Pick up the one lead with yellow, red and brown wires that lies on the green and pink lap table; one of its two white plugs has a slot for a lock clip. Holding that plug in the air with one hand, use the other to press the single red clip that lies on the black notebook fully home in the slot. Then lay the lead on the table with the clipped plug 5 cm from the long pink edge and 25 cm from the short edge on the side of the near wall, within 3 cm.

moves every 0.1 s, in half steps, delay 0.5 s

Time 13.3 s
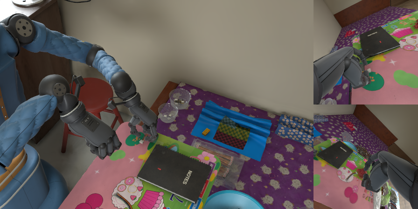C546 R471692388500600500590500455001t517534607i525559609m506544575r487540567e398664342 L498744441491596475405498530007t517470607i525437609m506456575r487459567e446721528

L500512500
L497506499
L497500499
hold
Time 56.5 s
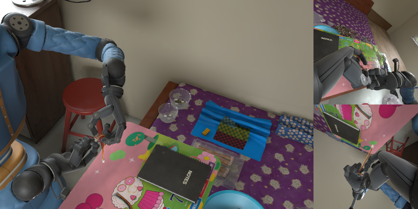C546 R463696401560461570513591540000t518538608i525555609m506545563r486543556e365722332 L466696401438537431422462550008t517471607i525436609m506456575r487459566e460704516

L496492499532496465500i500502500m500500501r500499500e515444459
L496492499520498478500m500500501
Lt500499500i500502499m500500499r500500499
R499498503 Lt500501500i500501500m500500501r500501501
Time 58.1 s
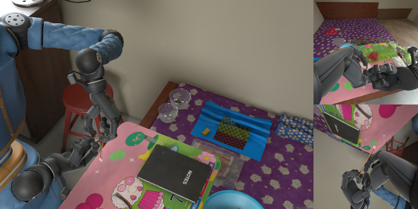C546 R463696401560461570513591540000t518538608i525555609m506545563r486543556e365722332 L465696401465581453409481536003t518468607i525440609m506456575r487460567e466686504

hold
hold
hold
L497498503t500499501
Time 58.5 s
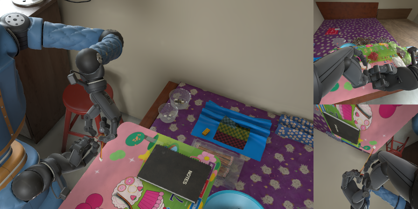C546 R463696401560461570513591540000t517538607i525555609m506545563r486543556e365722332 L465696401465581453409481536003t518468607i525440609m506456575r487460567e466686504

Rt501508496i499493496 L495498504
L495498504
hold
hold
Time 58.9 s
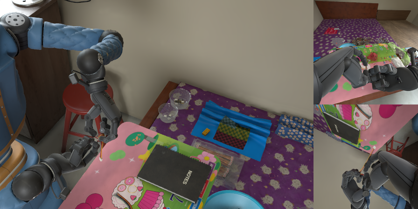C546 R463696401560461570513591540000t517538607i525555609m506545563r486543556e365722332 L465696401464580451409481536003t517468607i525440609m506456575r487460567e466687505

Lt500497499i500503500
Lt500495499i500505500
hold
Lt500501500i500501500
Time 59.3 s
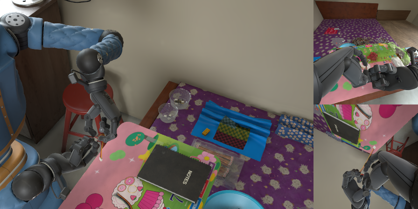C546 R463696401560461570513591540000t516538607i525555609m506545563r486543556e365722332 L465696402464580451409481536002t517467608i525440609m506456575r487460567e466687506

Lt501499498i500502498m500500499r500500499
Lt501498498i500503498m500500497r500500497
hold
Lt500497499i500502499m500500497r500500497
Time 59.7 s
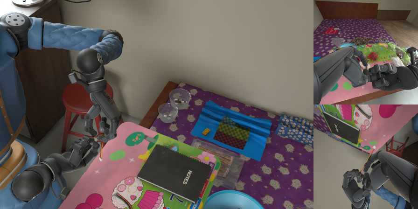C546 R463696401560461570513591540000t516538607i525555609m506545563r486543556e365722332 L465696402464580451409481536000t517465608i525442609m506456575r487460567e466687506

Lm500500497r500500497
Lr500499498
hold
hold
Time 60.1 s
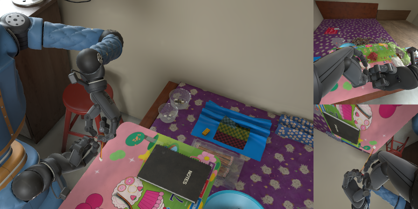C546 R463696401560461570513591540000t516539607i525555609m506545563r486543556e365722332 L465696402464580451409481536000t517466607i525443609m506456574r487460565e466687506

hold
hold
L498496501501506502500
L498496501503510503500
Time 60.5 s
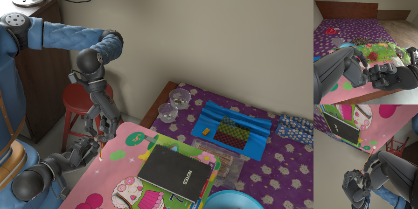C546 R463696401560461570513591540000t516539607i525555609m506545563r486543556e365722332 L465696402464580451409481536000t517465607i525443609m506456570r487459562e466687506

L500496500503512503500
L500496500503512501500
hold
Rt503507496
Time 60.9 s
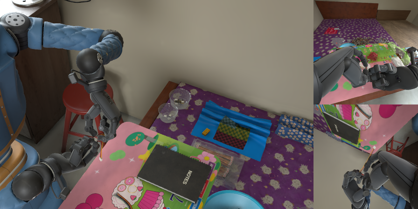C546 R463696401560461570513591540000t516539607i525555609m506545563r486543556e365722332 L465696402464580451409481536000t517465607i525443609m506456569r487459561e466687506

hold
hold
hold
L498496501503506501500
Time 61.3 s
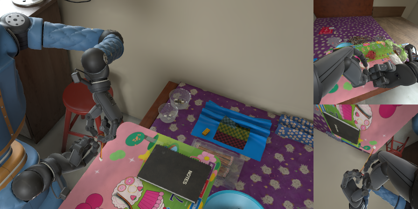C546 R463696401560461570513591540000t516539607i525555609m506545563r486543556e365722332 L465696402458580457413478544000t517465607i525443609m506456569r487459561e466687505

L498496501503512503500
L498498501499510498500
L498498501495506493500
L499498503495504493500
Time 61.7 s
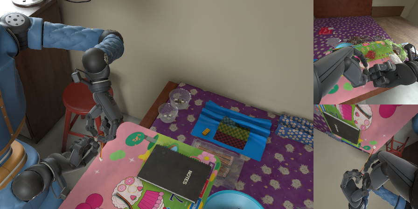C546 R463696401560461570513591540000t516538607i525555609m506545563r486543556e365722332 L465696402458580457413478544000t517465607i525443609m506456569r487459562e466687505

hold
L498498501
hold
Lt500499499
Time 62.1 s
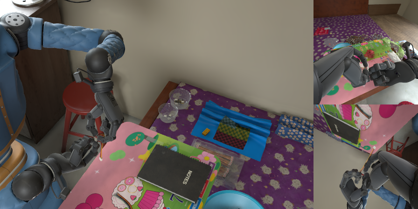C546 R463696401560461570513591540000t516538607i525555609m506545563r486543556e365722332 L465696402456580460416478549000t517465607i525443609m506456569r487459562e466687505

Lt500499500i500501500
Lt500501500i500499500
Lt500502500i500498500
Lt500503500i500497500
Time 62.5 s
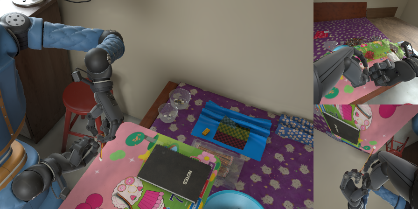C546 R463697401560461570513591540000t517538607i525555609m506545563r486543556e365722332 L465696402457581459416481551000t517465607i525444609m506456569r487459561e466687506

Lt500502500
Li500498500m500500501r500500501
Lm500500503r500501503
Ri499492495 Lm500500504r500501504
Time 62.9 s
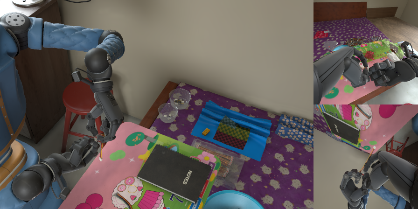C546 R463697401560461570513591540000t517538607i525555609m506545563r486543556e365722332 L465696402457581459416481551000t517465607i525444609m506456569r487459562e466687506

Lm500500504
Lr500500502
hold
Lr500500501
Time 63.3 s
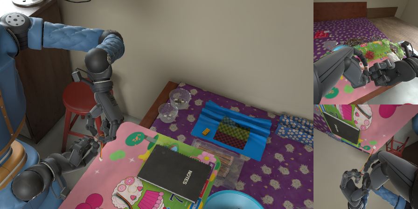C546 R463696401560461570513591540000t517538607i525555609m506545563r486543556e365722332 L465696402457581459416481551003t517468607i525440609m506456570r487459562e466687506

L496496501500498500500
L496496501497490499500
L494496500494482496500
L492498501494480496500
L494498500496480495500
L496498501497488497500
